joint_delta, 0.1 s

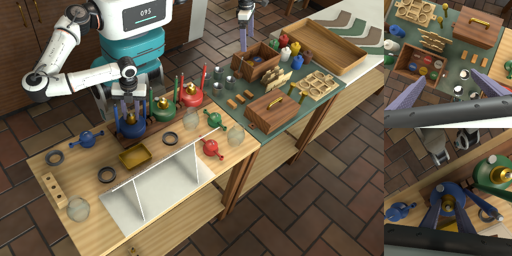R joints 65 55 -75 132 -104 95 -68, 326 -197 79, 0 0 -100, 60 80 0, 37. L joints 112 96 -92 128 -93 101 -120, 345 443 229, 22 13 -97, 50 -87 0, 128. Torso joints 378. Base. Camera 1107 -633 1059, -45 47 -76, 63 77 10

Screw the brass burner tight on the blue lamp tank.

R481497521501494512768495 B500500500
